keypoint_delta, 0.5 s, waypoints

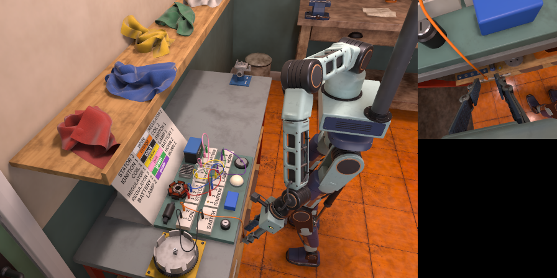R 110 993 613, -45 89 12, 25 0 97, 40. Base. Camera 1721, -2 66 75, 100 3 0

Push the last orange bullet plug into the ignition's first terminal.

R493506501504499511498500488 B500500500
